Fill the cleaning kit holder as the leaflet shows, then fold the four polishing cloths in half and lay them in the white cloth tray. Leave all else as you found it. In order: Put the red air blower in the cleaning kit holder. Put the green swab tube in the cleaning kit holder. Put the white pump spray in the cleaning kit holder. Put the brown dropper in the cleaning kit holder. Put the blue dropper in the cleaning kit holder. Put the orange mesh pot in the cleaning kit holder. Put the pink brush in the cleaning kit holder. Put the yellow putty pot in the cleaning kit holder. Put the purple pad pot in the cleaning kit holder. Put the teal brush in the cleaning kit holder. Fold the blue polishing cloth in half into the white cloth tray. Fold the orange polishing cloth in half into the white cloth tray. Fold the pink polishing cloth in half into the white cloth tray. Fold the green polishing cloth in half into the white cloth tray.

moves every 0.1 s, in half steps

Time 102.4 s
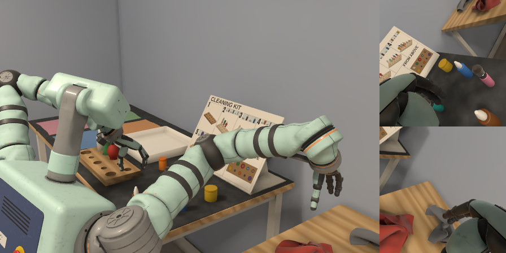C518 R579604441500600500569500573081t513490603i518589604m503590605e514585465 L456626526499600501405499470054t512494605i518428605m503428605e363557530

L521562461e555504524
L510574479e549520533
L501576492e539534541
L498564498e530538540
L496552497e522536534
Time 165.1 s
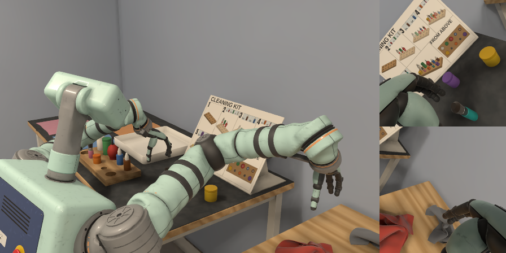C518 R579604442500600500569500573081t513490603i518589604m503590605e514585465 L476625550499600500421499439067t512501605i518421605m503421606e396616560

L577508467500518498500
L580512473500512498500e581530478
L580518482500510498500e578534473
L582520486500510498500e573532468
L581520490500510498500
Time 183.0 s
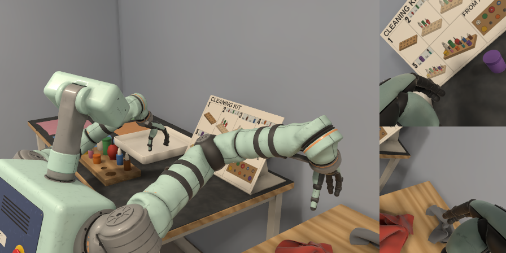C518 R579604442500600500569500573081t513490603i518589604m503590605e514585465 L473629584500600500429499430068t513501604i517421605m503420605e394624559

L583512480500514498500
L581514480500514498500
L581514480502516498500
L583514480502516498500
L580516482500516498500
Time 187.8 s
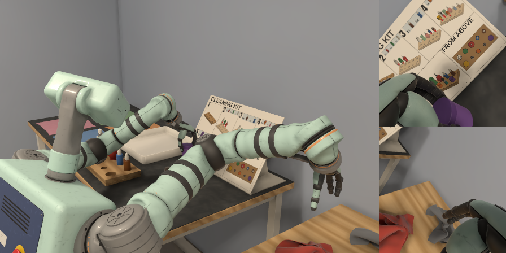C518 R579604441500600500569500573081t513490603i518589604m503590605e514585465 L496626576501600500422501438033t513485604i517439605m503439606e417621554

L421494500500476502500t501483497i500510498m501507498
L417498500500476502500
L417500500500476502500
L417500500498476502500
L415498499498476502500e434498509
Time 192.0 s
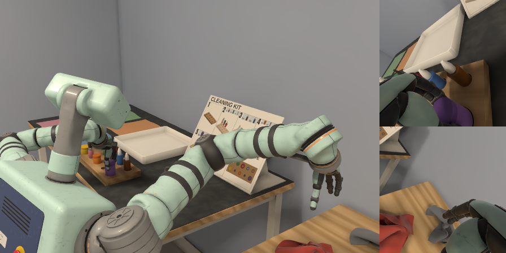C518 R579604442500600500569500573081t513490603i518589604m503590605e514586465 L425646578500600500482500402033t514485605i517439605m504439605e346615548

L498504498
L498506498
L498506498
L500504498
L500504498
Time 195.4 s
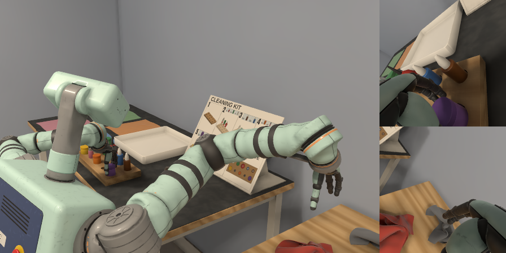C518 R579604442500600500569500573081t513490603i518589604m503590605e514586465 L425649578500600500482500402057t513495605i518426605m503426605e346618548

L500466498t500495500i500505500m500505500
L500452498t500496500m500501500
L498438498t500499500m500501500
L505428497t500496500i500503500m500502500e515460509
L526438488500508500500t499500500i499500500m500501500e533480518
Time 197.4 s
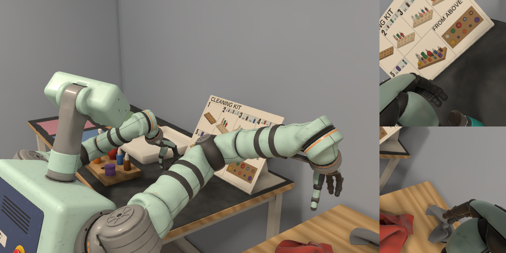C518 R579604441500600500569500573081t513490603i518589604m503590605e514585465 L482638559499600500431499427046t513490605i518431605m503431605e401629557

L498560498e491552484
L496546497
L496532497
L498518498
hold
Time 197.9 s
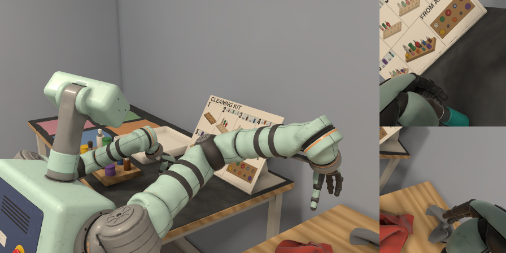C518 R579604441500600500569500573081t513490603i518589604m503590605e514585465 L482651559500600500431500428046t513490605i518431605m503431605e398638554

L498498500
hold
hold
Lt500497500i500503500m500503500
Lt500495500i500505500m500505500
Li500505500
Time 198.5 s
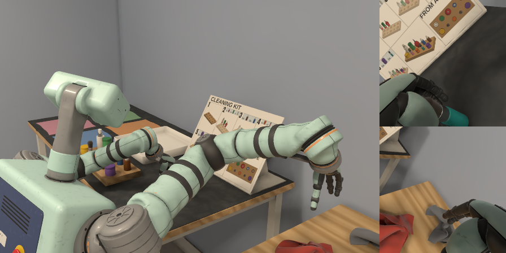C518 R579604442500600500569500573081t513490603i518589604m503590605e514585465 L481651559500600500431500427039t513487605i518435605m503435605e398638554

Lt500495500i500505500m500505500
Lt500496500i500505500m500505500
Lt500496500i500505500m500505500
Lt500496500i500505500m500505500
Lt500496500i500506500m500505500
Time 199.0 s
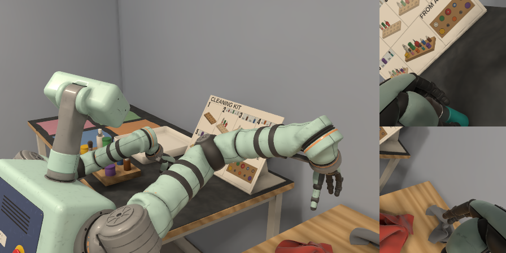C518 R579604442500600500569500573081t513490603i518589604m503590605e514585465 L481651559500600500431500427026t513481605i518442605m503442605e398638554

Lt500495500i500505500m500505500
Lt500495500i500506500m500505500
Lt500495500i500506500m500505500
Lt500495500i500506500m500505500
Lt500498499i500502499m500501499
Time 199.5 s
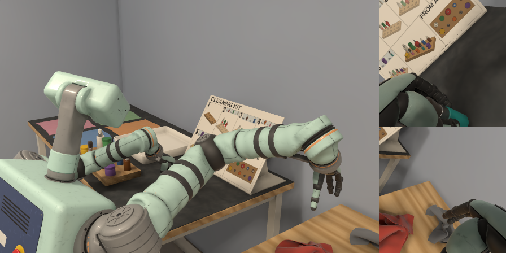C518 R579604441500600500569500573081t513490603i518589604m503590605e514585465 L481651559500600500431500427016t513478605i518449606m503448606e398638554

Lt500492498i500504498m500501499
Lt501487496i499507497m501502498
Lt501485495i499509497m501504498
Lt501486496
Lm500506498
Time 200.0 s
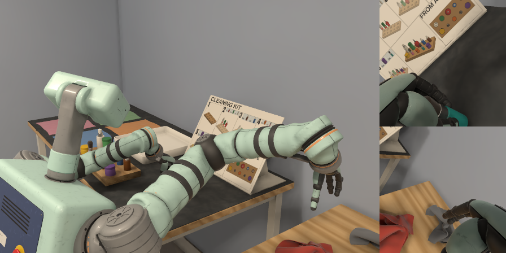C518 R579604442500600500569500573081t513490603i518589604m503590605e514585465 L481651559500600500431500427015t513475604i518449605m504447605e398638554

hold
hold
L498490498
L498482498
L500468498
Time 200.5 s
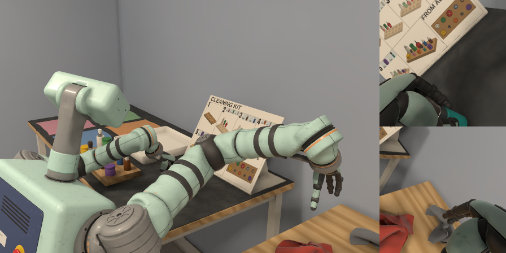C518 R579604442500600500569500573081t513490603i518589604m503590605e514585465 L481648559500600500431500427013t513475604i518451605m503447605e398637554

L498454498
L492440501
L481434503500498500500
L461442505500492500500
L441454510500486500500
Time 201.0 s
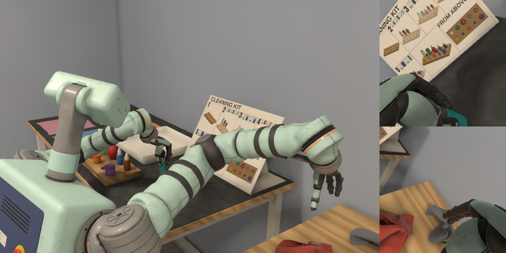C518 R579604441500600500569500573081t513490603i518589604m503590605e514585465 L475634561500600500434500425013t513475604i518451605m503447605e397626558

L431470514500482500500e446474509
L424484517500482500500e436484505
L422492517498482502500e429484502
L422492519498482502500e427482497
L422490519500482500500e426480491
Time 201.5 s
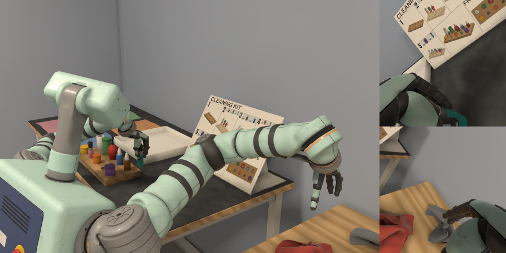C518 R579604442500600500569500573081t513490603i518589604m503590605e514585465 L455631566501600500448500415013t513475604i518451605m503447605e377619559

L420492516500482502500e425480487
L422494519500482502500
L423496523500480502500
L426494530500480502500e437480477
L429494536500482502500e441490476
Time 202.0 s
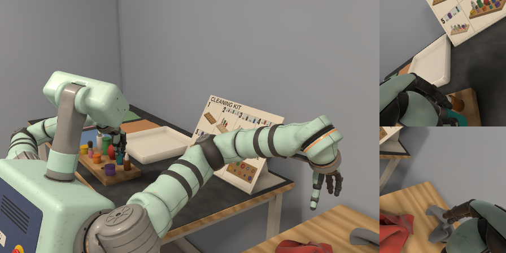C518 R579604442500600500569500573081t513490603i518589604m503590605e514585465 L434629573500600500464500407013t513475604i518451605m503447605e356612553

L434496543500486502500e452498475
L436498550502486500500e465514480
L442500555502486500500
L448508556500486502500
L460524546500488502500
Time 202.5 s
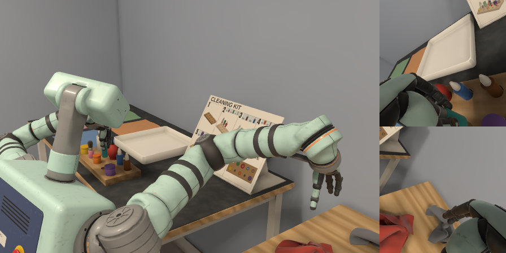C518 R579603442500600500569500573081t513490603i518589604m503590605e514586465 L418631588501600499476499403013t513475604i518451605m503447605e345615548

L472544530502492502500e495554491
L486548512e501558492
L496544501
L500532498
L500516498
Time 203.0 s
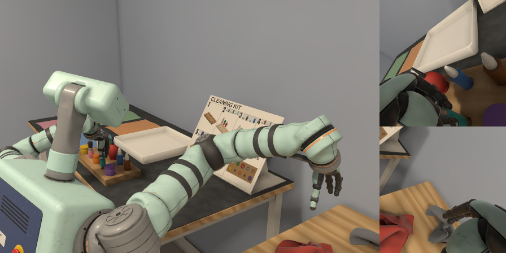C518 R579604442500600500569500573081t513490603i518589604m503590605e514585465 L415643591500600500479500402013t513475604i518451605m503447605e345626545

L499506496
hold
hold
hold
L500496498
L502496498
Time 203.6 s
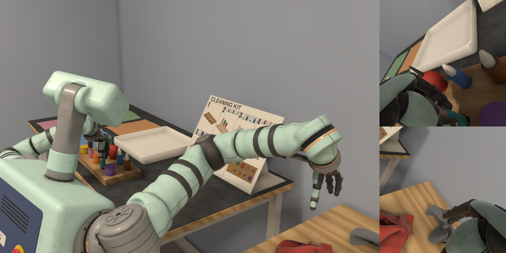C518 R579604442500600500569500573081t513490603i518589604m503590605e514585465 L415643591500600500479500402013t513475604i518451605m503447605e344627545

L504498499
L502500498
L500500498
L500500498i500506498m501507497
L498500498
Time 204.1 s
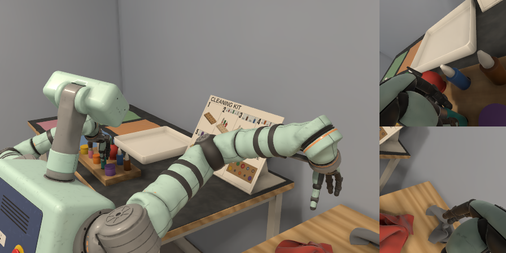C518 R579604442500600500569500573081t513490603i518589604m503590605e514585465 L416644591500600500479500402013t513475604i518451605m503447605e345628545

L498500498
L500502498
L501504496
L499504496
L498504498
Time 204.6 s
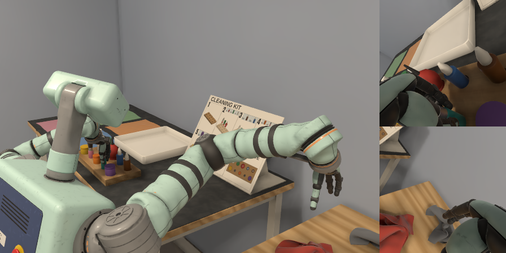C518 R579604442500600500569500573081t513490603i518589604m503590605e514585465 L416646591500600500479500402013t513475604i518451605m504447605e345629545

L500504498
L500504498
L498502498
L499500496
L501500496
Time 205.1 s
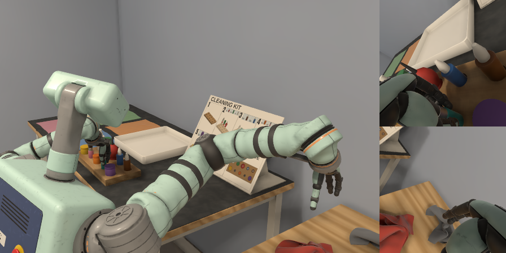C518 R579604442500600500569500573081t513490603i518589604m503590605e514585465 L416648591500600500479500402013t513475604i518451605m504447605e345630544

L500502498
L498502498
L498502498
L498502498
L498504498
hold
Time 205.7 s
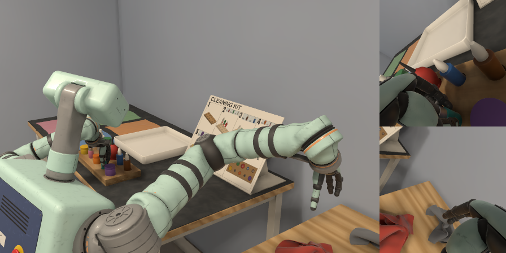C518 R579604441500600500569500573081t513490603i518589604m503590605e514586465 L416649591500600500479500402013t513475604i518451605m504448605e345631544

L498496498
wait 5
Lt500492498i500503499m500504499
Lt500499500i500501500m500501500
Lt500501500i500499500m500499500
Lt500501500i500498500m500498500
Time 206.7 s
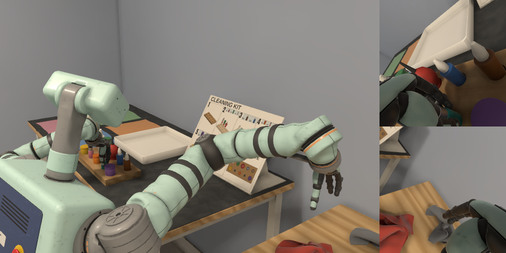C518 R579604442500600500569500573081t513490603i518589604m503590605e514585465 L416649591500600500479500402017t513477605i518450605m504446605e345631544

Lt500502500i500498500m500498500
Lt500502500i500497500m500497500
Lt500507500i500490500m500493500
Lt500512500i500485500m500488500
Lt500510500i499487500
Li499492500
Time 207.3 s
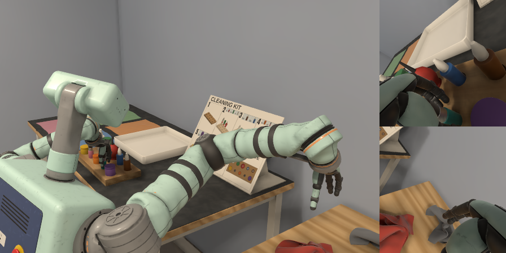C518 R579604442500600500569500573081t513490603i518589604m503590605e514585465 L416649591500600500479500402039t513487605i518436605m503435605e345631544

hold
hold
hold
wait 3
L500490498
L500480498
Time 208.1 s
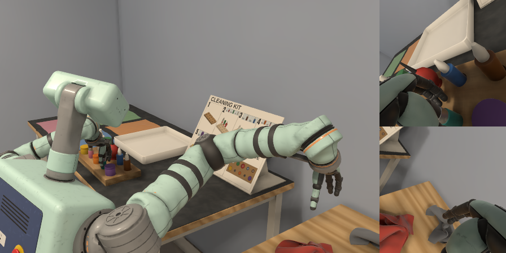C518 R579604442500600500569500573081t513490603i518589604m503590605e514585465 L416648591500600500479500402044t513489605i518433605m503433605e345630544

L498466498
L498452498
L499436496
L498424498e508448514
L494418509500502498500e510454512
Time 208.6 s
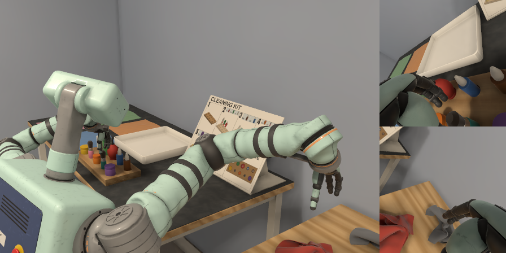C518 R579603442500600500569500573081t513490603i518589604m503590605e514585465 L416632591500600500478500402044t513489605i517433605m503433605e345619547

L490420521500506498500e516460513
L487426530500510500500e518472513
L484432536500510500500e516478511
L484444532502508500500e518484511
L488456524502506500500e515488509
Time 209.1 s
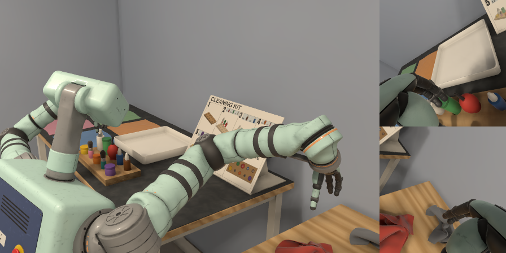C518 R579604442500600500569500573081t513490603i518589604m503590605e514585465 L412615600500600500471500404044t513489605i517433605m503433605e349611550

L491468515500504500500
L495480507502504500500
L498490502
hold
hold
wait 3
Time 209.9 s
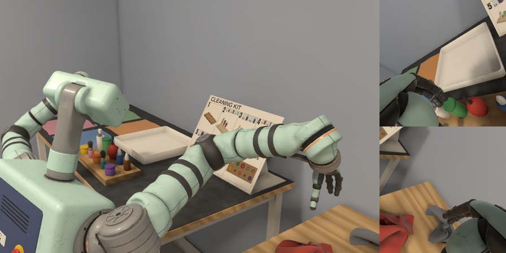C518 R579604442500600500569500573081t513490603i518589604m503590605e514585465 L412611603500600500468500405044t513489605i517433605m503433605e350609550

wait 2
R501496496500500498500
R507486495499498492500
R517470493497496481500e511516498
R526448488496492467500e519524493
R530428489492486454500e524528490
